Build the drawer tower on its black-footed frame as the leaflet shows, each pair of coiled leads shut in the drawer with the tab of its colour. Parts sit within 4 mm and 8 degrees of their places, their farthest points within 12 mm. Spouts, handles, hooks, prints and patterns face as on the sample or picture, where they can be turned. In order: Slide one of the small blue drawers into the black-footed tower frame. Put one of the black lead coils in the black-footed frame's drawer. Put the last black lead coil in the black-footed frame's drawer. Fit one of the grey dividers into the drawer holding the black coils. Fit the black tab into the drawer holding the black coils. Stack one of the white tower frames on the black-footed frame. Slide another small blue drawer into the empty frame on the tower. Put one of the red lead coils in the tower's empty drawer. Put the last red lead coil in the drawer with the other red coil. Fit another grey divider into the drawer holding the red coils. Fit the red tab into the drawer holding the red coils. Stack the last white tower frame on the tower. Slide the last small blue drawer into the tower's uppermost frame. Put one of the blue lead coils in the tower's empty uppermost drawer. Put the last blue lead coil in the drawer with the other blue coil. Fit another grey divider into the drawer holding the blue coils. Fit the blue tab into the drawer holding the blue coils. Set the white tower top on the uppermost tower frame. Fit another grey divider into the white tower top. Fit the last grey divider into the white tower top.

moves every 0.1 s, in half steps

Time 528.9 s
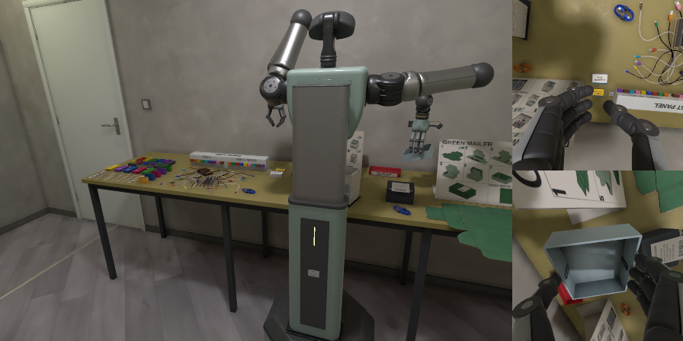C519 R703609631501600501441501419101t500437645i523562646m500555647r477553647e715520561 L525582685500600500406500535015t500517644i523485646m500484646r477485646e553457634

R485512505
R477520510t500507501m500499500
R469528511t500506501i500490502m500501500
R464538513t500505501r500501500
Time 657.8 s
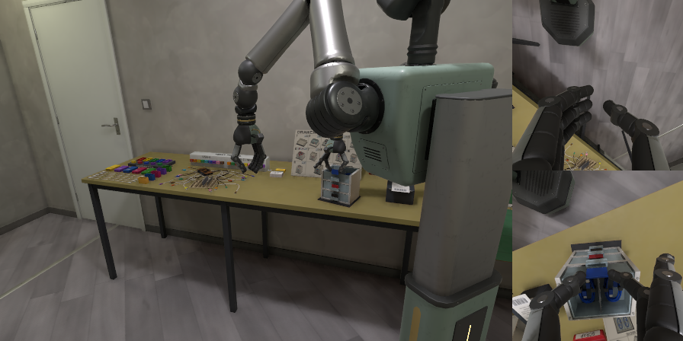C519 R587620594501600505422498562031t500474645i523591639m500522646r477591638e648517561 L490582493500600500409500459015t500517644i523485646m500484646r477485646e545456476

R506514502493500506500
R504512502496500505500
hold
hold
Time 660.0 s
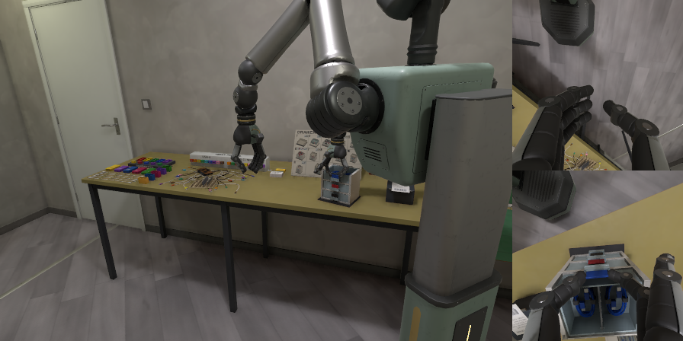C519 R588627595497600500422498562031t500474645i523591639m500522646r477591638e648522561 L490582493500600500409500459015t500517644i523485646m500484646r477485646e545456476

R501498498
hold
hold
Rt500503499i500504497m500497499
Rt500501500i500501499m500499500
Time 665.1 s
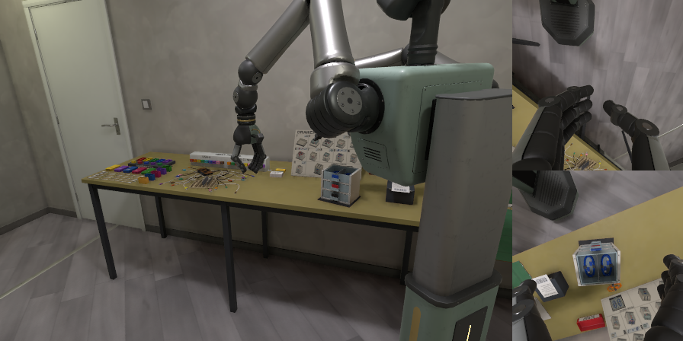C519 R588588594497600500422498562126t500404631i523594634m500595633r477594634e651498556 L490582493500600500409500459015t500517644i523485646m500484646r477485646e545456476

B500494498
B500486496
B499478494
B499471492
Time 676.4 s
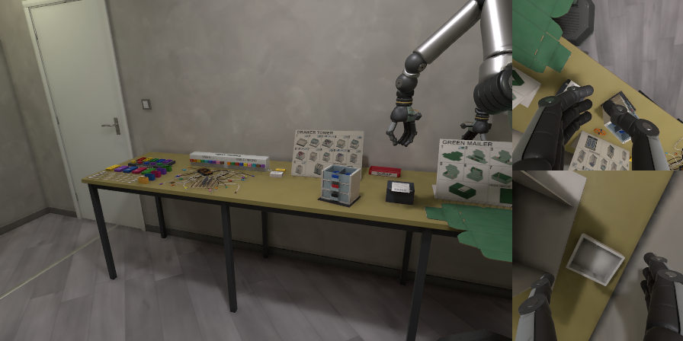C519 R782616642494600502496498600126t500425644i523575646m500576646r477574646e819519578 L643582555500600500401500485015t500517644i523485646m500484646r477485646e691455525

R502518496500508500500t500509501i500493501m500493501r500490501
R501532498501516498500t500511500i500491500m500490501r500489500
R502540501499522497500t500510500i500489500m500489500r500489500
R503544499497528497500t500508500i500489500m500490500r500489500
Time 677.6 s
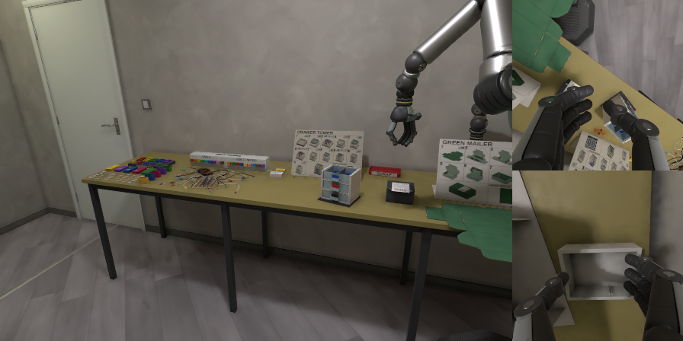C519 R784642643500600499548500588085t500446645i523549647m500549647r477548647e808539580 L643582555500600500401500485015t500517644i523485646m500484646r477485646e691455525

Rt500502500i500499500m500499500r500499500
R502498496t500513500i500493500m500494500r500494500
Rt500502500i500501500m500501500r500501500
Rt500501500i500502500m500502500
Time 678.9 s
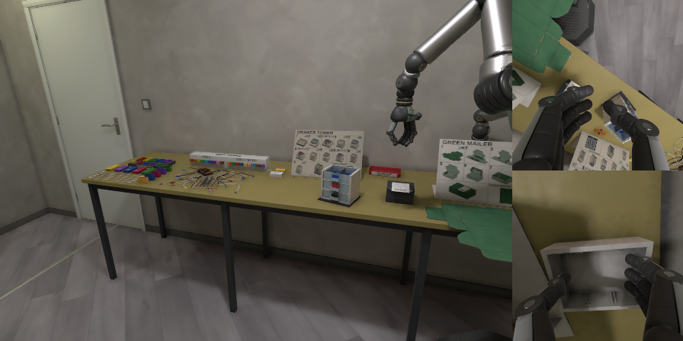C519 R787652642500600499551500586081t500450645i523549647m500549647r477549647e807546579 L643582555500600500401500485015t500517644i523485646m500484646r477485646e691455525

R499526497
R500522494
hold
R500500496
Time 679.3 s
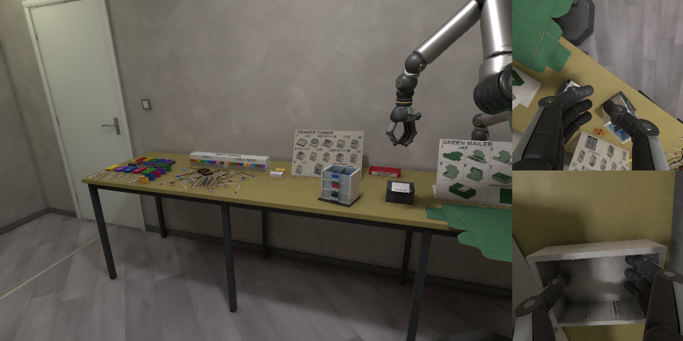C519 R787657642500600500551500586081t500450645i523549647m500549647r477549647e804551578 L643582555500600500401500485015t500517644i523485646m500484646r477485646e691455525

hold
R500498496
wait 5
R500498494
hold
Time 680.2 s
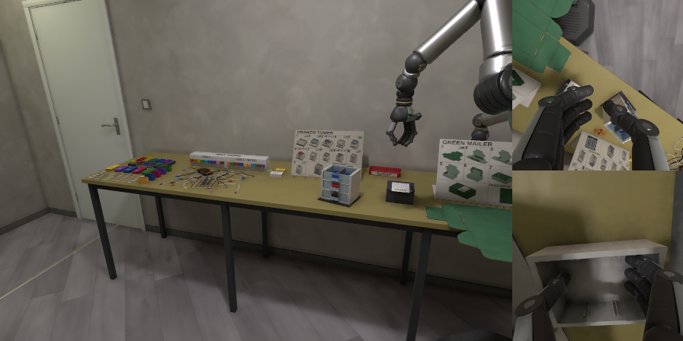C519 R787657642500600500551500586081t500450645i523549647m500549647r477549647e804551578 L643582555500600500401500485015t500517644i523485646m500484646r477485646e691455525

hold
hold
Rt500497500i500503500m500503500r500503500
Rt500493500i500506500m500506500r500506500
Rt500490500i500509500m500509500r500509500
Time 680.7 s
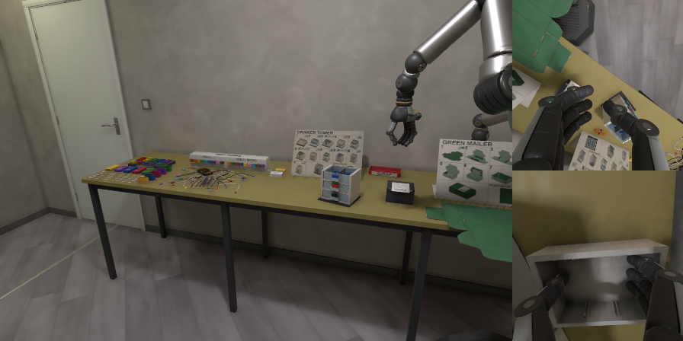C519 R787657642500600500551500586089t500446645i523553647m500552647r477552647e804551578 L643582555500600500401500485015t500517644i523485646m500484646r477485646e691455525

Rt500488500i500511500m500511500r500511500
Rt500488500i500511500m500511500r500511500
Rt500487499i500512499m500512499r500512499
Rt500483497i500512498m500513498r500513498
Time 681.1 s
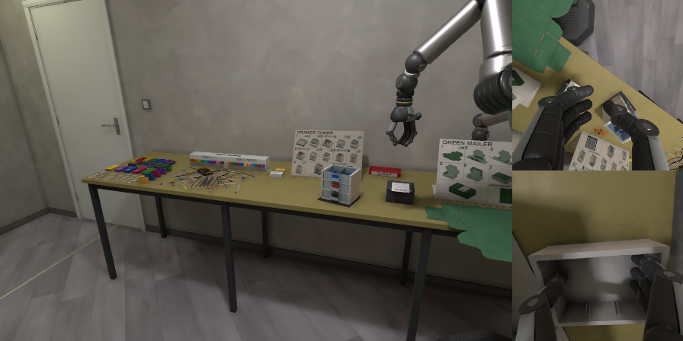C519 R787657642500600499551501586096t500445648i523559648m500559648r477559648e804551578 L643582555500600500401500485015t500517644i523485646m500484646r477485646e691455525

Rt500480495i500513497m500513497r500513497
Rt500478493i500513496m500513496r500513496
Rt500475492i500514496m500514496r500514496
Rt500472490i500515495m500515495r500515495
Rt500471490i500516495m500516495r500516495
Rt500469489i500517494m500517494r500517494
Rt500468488i500518494m500518494r500518494
Rt500466487i500519493m500519493r500519493
Rt500465486r500520493
Rt500463485i500520492m500521492r500521492
Rt500461484i500522492
Rt500458484i500523491m500523491r500523491
Ri500525490m500525490r500525490
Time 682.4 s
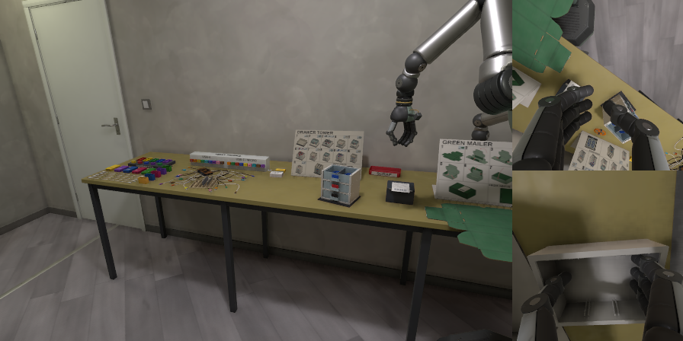C519 R787657642500600499551501586090t500450648i523558649m500558649r477558649e804551578 L643582555500600500401500485015t500517644i523485646m500484646r477485646e691455525

Rt500456484i500526490m500526490r500526490
Rt500455483i500528489m500528489r500528489
Ri500529488m500529488r500529488
Rt500454483i500530488m500530488r500530488
Rt500453482i500531487m500531487r500531487
Rt500452482i500532487m500531487r500531487
Rt500452481i500532486m500532486r500532486
Ri500532486m500532486r500532486
R503496499i500532485m500532485r500532485
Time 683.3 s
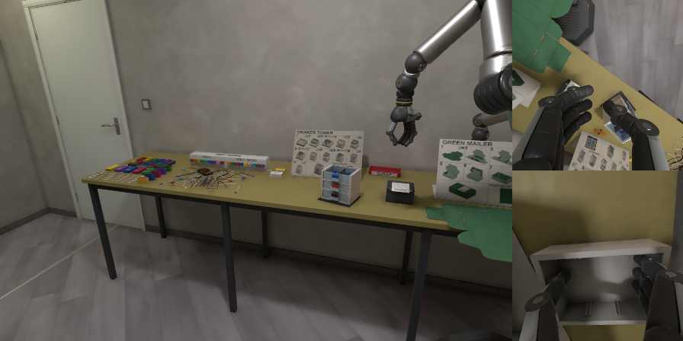C519 R787657642500600499551501586095t500449650i523561648m500561648r477561648e804551578 L643582555500600500401500485015t500517644i523485646m500484646r477485646e691455525

R503486499i500533485m500533485r500532485
R501474498i500532485r500532485
R501460498i500532485m500532485r500531485
R499458497t500451479r500531485
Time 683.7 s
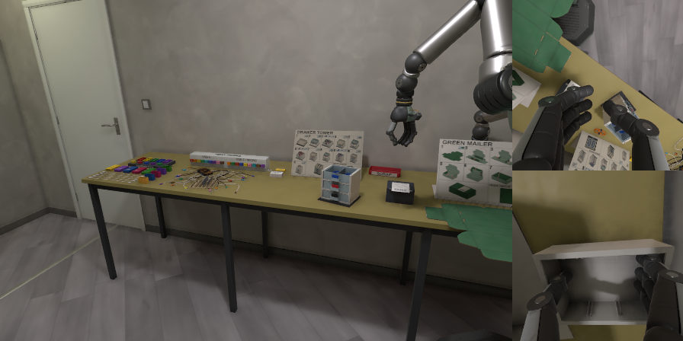C519 R788651642500600500551500586095t500452650i523565647m500565647r477564647e808547578 L643582555500600500401500485015t500517644i523485646m500484646r477485646e691455525

R500464496
R500478496
hold
R499496497
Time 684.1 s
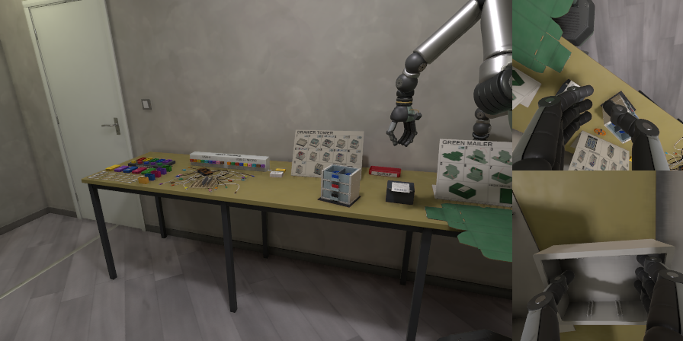C519 R787648642500600500551500586094t500454650i523565647m500565647r477565647e810545579 L643582555500600500401500485015t500517644i523485646m500484646r477485646e691455525

Ri500529485
Rt500447479
Rm500529485
hold
Ri500529485
Rt500448478r500530485
R497486497500496500500
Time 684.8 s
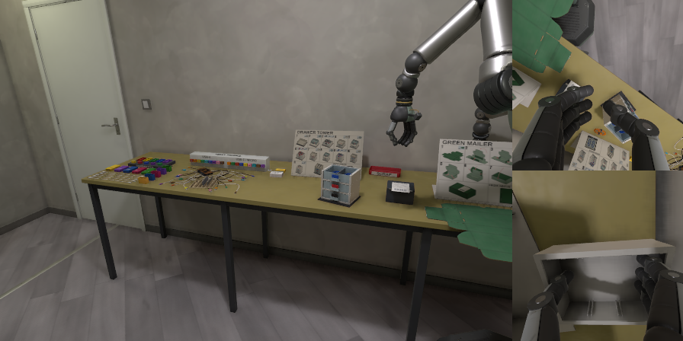C519 R787648642500600500551500586094t500453650i523565647m500565647r477565647e810545579 L643582555500600500401500485015t500517644i523485646m500484646r477485646e691455525

R498468495500490500500i500529485
R498446495500484500500
R496426494500476500500t500446478i500529485
R494412493498470499500
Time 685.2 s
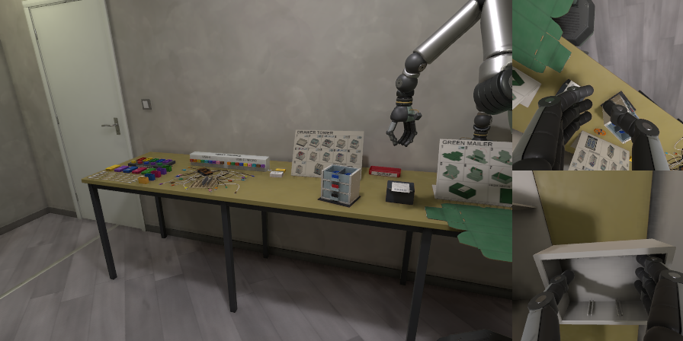C519 R787635642500600500538500593094t500453650i523565647m500565647r477565647e815538579 L643582555500600500401500485015t500517644i523485646m500484646r477485646e691455525

R494410493498470499500e505442504
R494412493498470499500i500529486e501440503
R496410494498470499500e496432500
R496410494497470501500t500447477e492430499
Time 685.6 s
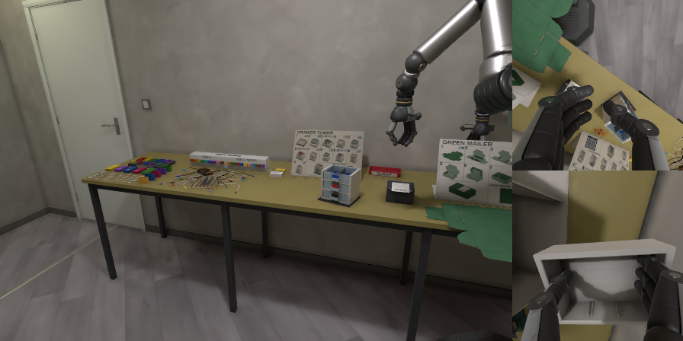C519 R786616641501600499516501599095t500453650i523564647m500565647r477565647e817524579 L643582555500600500401500485015t500517644i523485646m500484646r477485646e691455525

R496412494497470501500m500528486e488434497
R494412493498470499500r500530486e484438496
R493412495498470499500t500445477i500530486e482432491
R493412495498470499500e476434490
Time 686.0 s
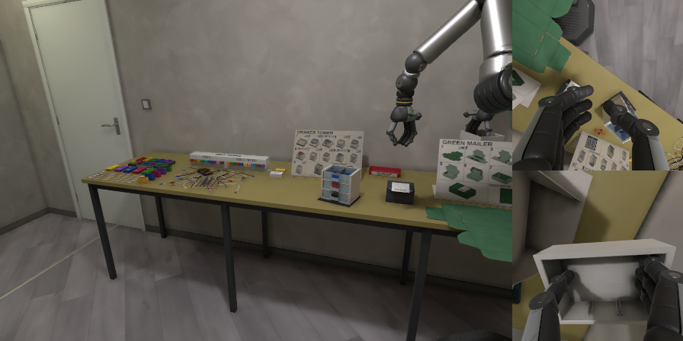C519 R785598640501600498493502600093t500454650i523565647m500565647r477566647e816509577 L643582555500600500401500485015t500517644i523485646m500484646r477485646e691455525

R494408493498470499500t500468492i500509497m500508497r500508497
R494416493498468499500t500480496i500499500m500499500r500498500e475444488
R492424492498466499500t500485497i500497501m500497501r500496501e469446487
R487430488498468499500t500488496
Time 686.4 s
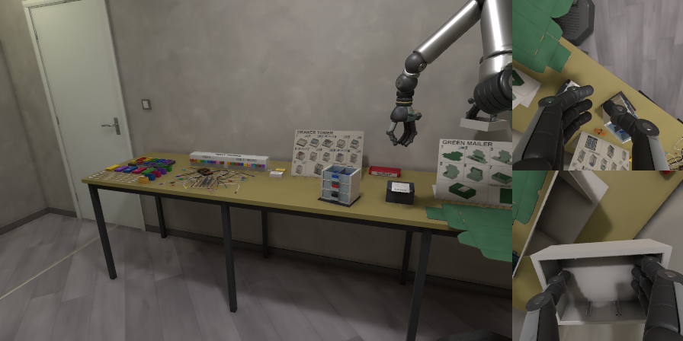C519 R783580639502600497469503595094t500448650i523559648m500559648r477560649e813496574 L643582555500600500401500485015t500517644i523485646m500484646r477485646e691455525

R479432483500472500500r500502499
R470454473500472500500t500491497i500504499m500504499
R460494462498470499500t500490497r500505498
R462524465498470499500t500490497i500505498m500506498
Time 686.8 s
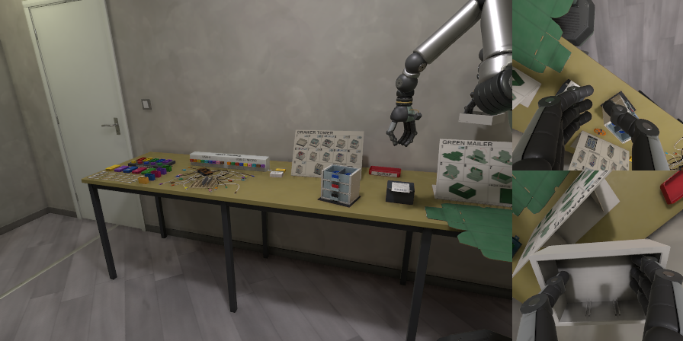C519 R776574633503600497448504586094t500446648i523558648m500558648r477558648e811489571 L643582555500600500401500485015t500517644i523485646m500484646r477485646e691455525

R479538483498478499500t500489497i500506498
R494532493498486499500
R500516496
Rt500488498
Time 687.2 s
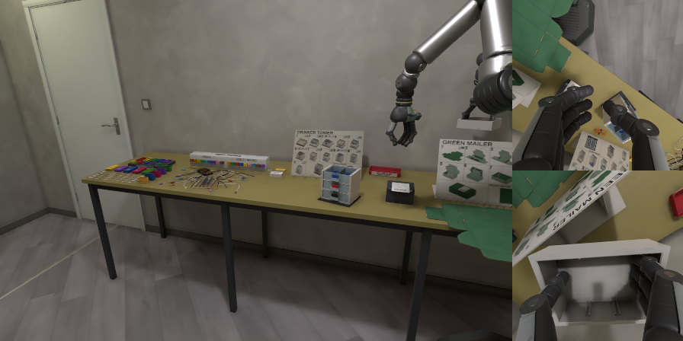C519 R775580632504600497441505581094t500447648i523558648m500558648r477558648e811492572 L643582555500600500401500485015t500517644i523485646m500484646r477485646e691455525

R500498496r500507499
hold
Rt500488497
Rr500506498
R500498500
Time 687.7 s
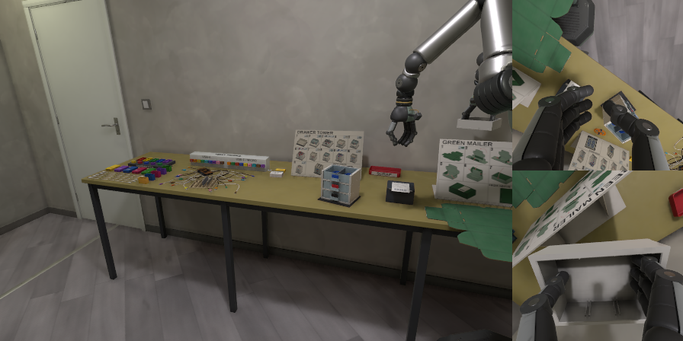C519 R774580632504600497441505581094t500446648i523558648m500558648r477559649e811492572 L643582555500600500401500485015t500517644i523485646m500484646r477485646e691455525

R500498500
hold
hold
R500498496502500501500
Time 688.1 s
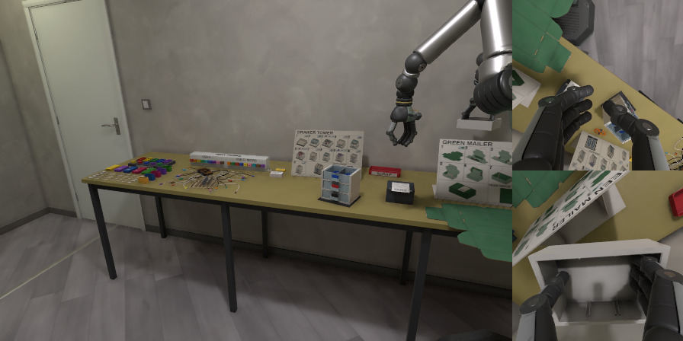C519 R774580632504600497441505581094t500446648i523558648m500558648r477558648e811492573 L643582555500600500401500485015t500517644i523485646m500484646r477485646e691455525

B500504501
B500511503
B501519505
B501527508
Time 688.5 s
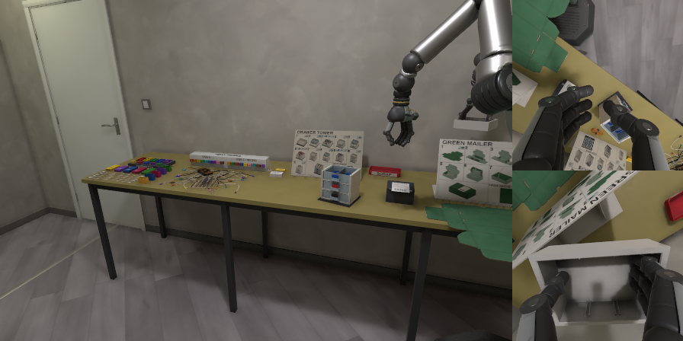C519 R768580632503600497440504580094t500446648i523558648m500558648r477558648e806492572 L638582554499600500401499484015t500517644i523485646m500484646r477485646e687455524

B502535510
R493496497 B502541512
B502547513
B501552515
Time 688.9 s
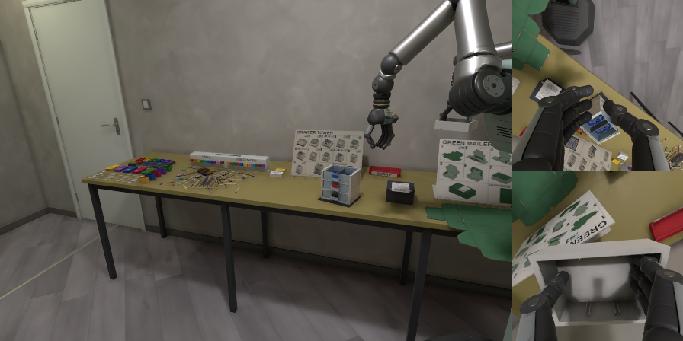C519 R742580631503600497437504578094t500446648i523558648m500558648r477558648e785492573 L615582548500600500402500480015t500517644i523485646m500484646r477485646e667455521

B502558516
B502561517
B502565518
B502568520
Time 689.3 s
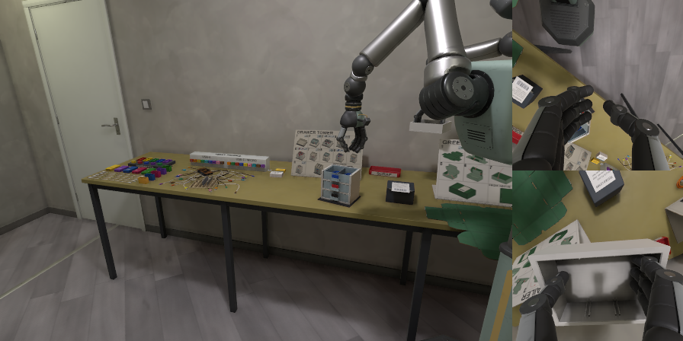C519 R707580628503600498433504574094t500446648i523558648m500558648r477558648e754492572 L584582538499600500403499475015t500517644i523485646m500484646r477485646e639455514

B502569520
B502570520
B502571520
B502569520
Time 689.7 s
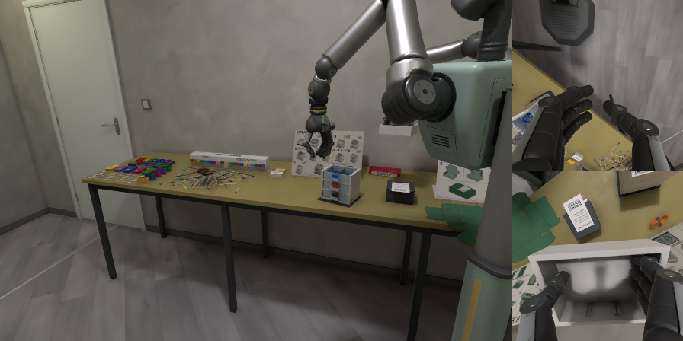C519 R666580622504600498429504570094t500446648i523558648m500558648r477558648e717492569 L549582524500600500405500469015t500517644i523485646m500484646r477485646e606455504

B502567519
B502564518
B502561517
B502555516
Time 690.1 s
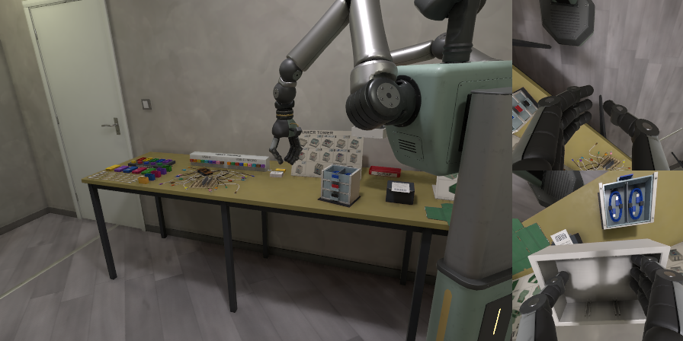C519 R631580614504600498425504566094t500446648i523558648m500558648r477558648e684492564 L519582510500600500407500464015t500517644i523485646m500484646r477485646e576455493

B502552515
B502547513
B502539511
B501532510
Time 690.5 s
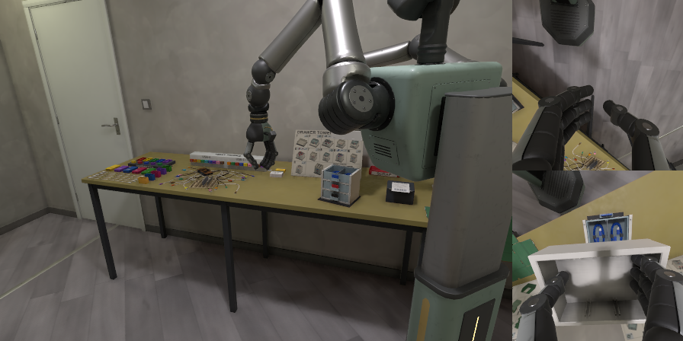C519 R606580608504600498423504563094t500446648i523558648m500558648r477558648e660492560 L499582500500600500408500461015t500517644i523485646m500484646r477485646e555455484

B501525508
B501517505
B501509502
hold
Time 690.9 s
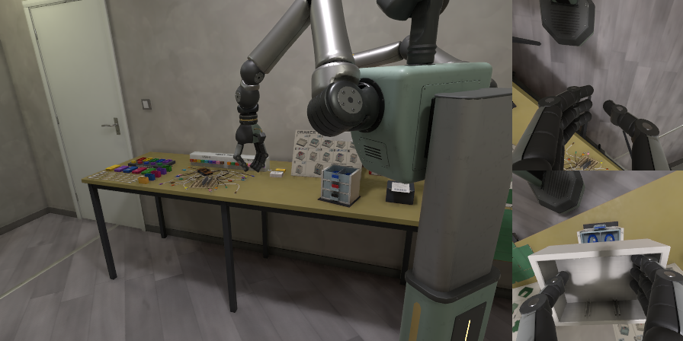C519 R598580605504600498422504562094t500446648i523558648m500558648r477558648e650492558 L492582496500600500409500459015t500517644i523485646m500484646r477485646e547455480

hold
hold
hold
hold
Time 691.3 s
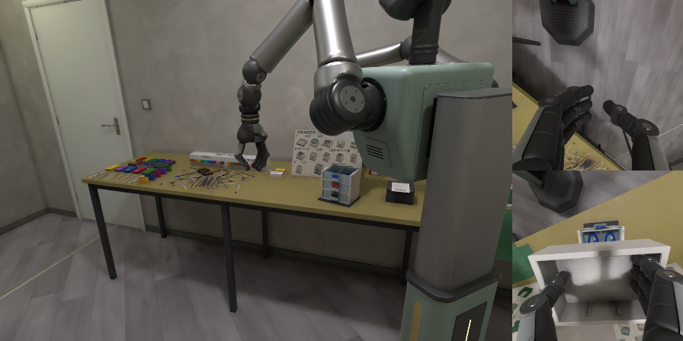C519 R599580606504600498422504562094t500446648i523558648m500558648r477558648e650492558 L493582497499600500409500459015t500517644i523485646m500484646r477485646e547455480

hold
hold
hold
hold
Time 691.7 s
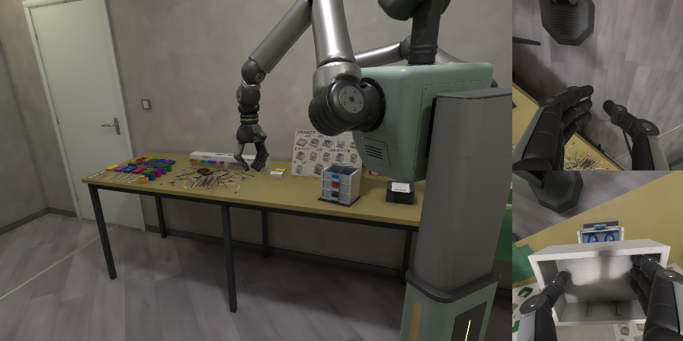C519 R599580606504600498422504562094t500446648i523558648m500558648r477558648e650492558 L493582497500600500409500459015t500517644i523485646m500484646r477485646e547455480

R502514496
R502532496
R502552496
R503566499
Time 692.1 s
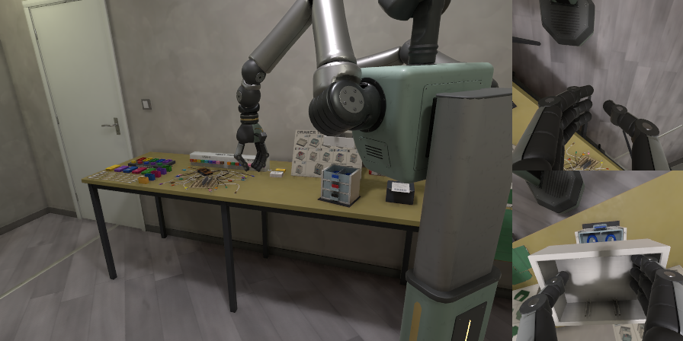C519 R599589606504600498422504562094t500446648i523558648m500558648r477558648e650496559 L493582496500600500409500459015t500517644i523485646m500484646r477485646e547455480

R503574497
R503576497
R502574496e489540511
R502572496e491548511
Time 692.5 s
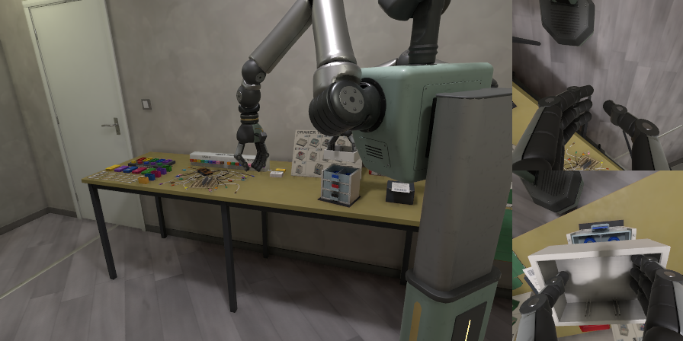C519 R599606606504600498422504562094t500446648i523558648m500558648r477558648e650505562 L493582497500600500409500459015t500517644i523485646m500484646r477485646e547455480

R502556496e495548511
R503540497e499538508
R502518496
R502504496
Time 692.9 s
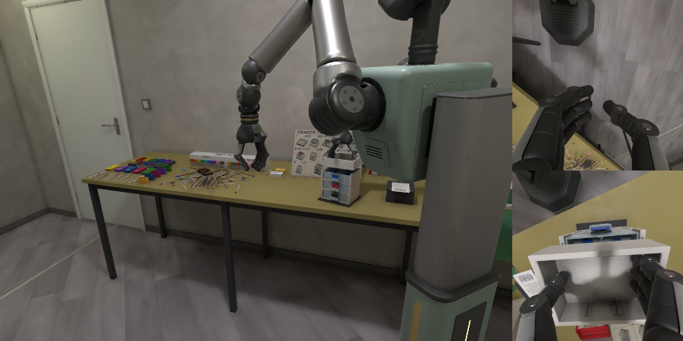C519 R599614606504600498422504562094t500446648i523558648m500558648r477558648e650512564 L493582497500600500409500459015t500517644i523485646m500484646r477485646e547455480

hold
hold
hold
hold
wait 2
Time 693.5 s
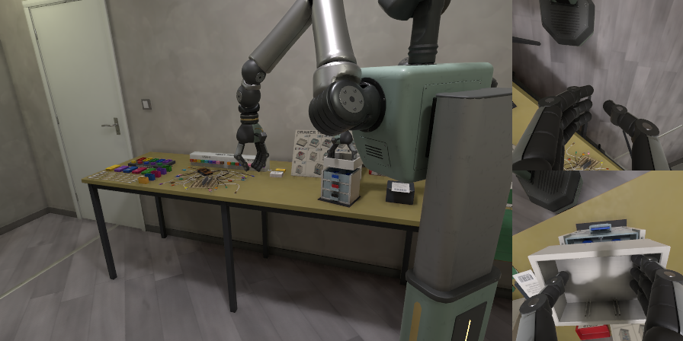C519 R600614606504600498422504562094t500446648i523558648m500558648r477558648e650512564 L493582497500600500409500459015t500517644i523485646m500484646r477485646e547455480

R501496498500498500500
hold
R500498496500500500500
hold
